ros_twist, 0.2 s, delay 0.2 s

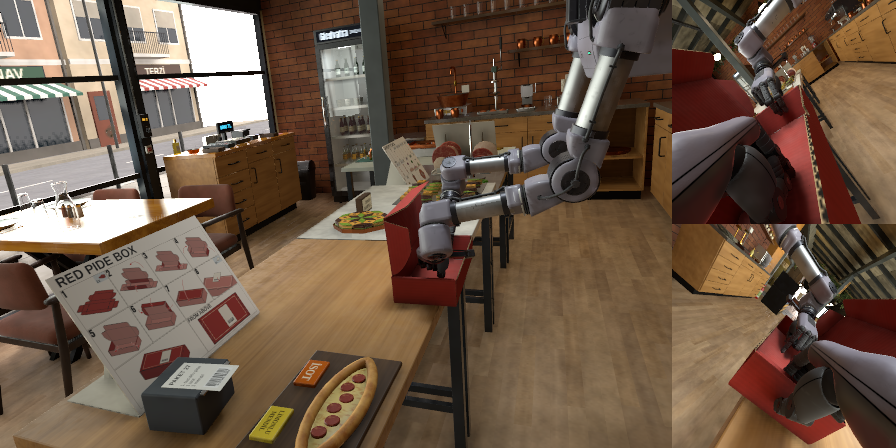R 430 -126 841, 8 25 -96, 4 97 25, 16, tips 14 42 124, 23 72 125, 5 72 125, -12 42 59, -27 39 54. L 437 66 814, 7 -30 -95, -19 93 -31, 0, tips 22 -44 80, 21 -50 125, 5 -44 75, -11 -40 66, -27 -37 59. Base. Camera 254 1302 1339, 34 -90 -27, -94 -32 -11

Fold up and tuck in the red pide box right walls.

right_twist: {linear: {x: 0.000, y: 0.001, z: -0.001}, angular: {x: 0.28, y: 0.01, z: 0.00}}
right_gripper: {position: 0.000}
right_thumb: {thumb_x: 0.004, thumb_y: 0.014, thumb_z: -0.004}
right_index: {index_x: 0.000, index_y: -0.007, index_z: 0.000}
right_middle: {middle_x: 0.000, middle_y: -0.007, middle_z: -0.005}
right_ring: {ring_x: 0.000, ring_y: 0.005, ring_z: -0.006}
right_little: {little_x: 0.000, little_y: 0.000, little_z: 0.000}
left_twist: {linear: {x: 0.000, y: 0.000, z: 0.000}, angular: {x: 0.00, y: 0.00, z: 0.00}}
left_gripper: {position: 0.000}
left_thumb: {thumb_x: 0.000, thumb_y: 0.000, thumb_z: 0.000}
left_index: {index_x: 0.000, index_y: 0.000, index_z: 0.000}
left_middle: {middle_x: 0.000, middle_y: 0.000, middle_z: 0.000}
left_ring: {ring_x: 0.000, ring_y: 0.000, ring_z: 0.000}
left_little: {little_x: 0.000, little_y: 0.000, little_z: 0.000}
cmd_vel: {linear: {x: 0.000, y: 0.000}, angular: {z: 0.00}}
